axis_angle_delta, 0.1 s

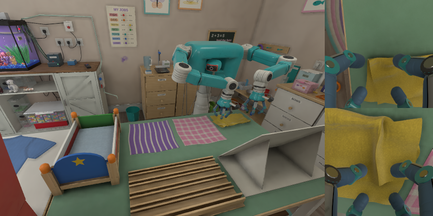R 417 -106 38, 0 0 -100, -51 -86 0, 41, tips 0 -27 123, 27 0 123, 0 27 123, -27 0 123. L 486 60 91, 11 -1 -99, 69 -72 8, 48, tips 0 31 123, 30 0 123, 0 -30 123, -31 0 123. Base. Camera 1100 -691 546, -84 23 -50, 25 97 3

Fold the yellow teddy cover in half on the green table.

right position: -0.1 0.0 -1.5; rotation: 0.33 0.45 0.83 0.4; thumb: 0.0 0.0 0.0; index: 0.1 0.0 -0.1; middle: 0.0 0.0 0.0; ring: -0.1 0.0 0.0
left position: 0.0 0.0 0.0; gripper: 4.7; thumb: 0.0 0.0 0.0; index: 0.1 0.0 0.0; middle: 0.0 0.0 0.0; ring: 0.0 0.0 0.0
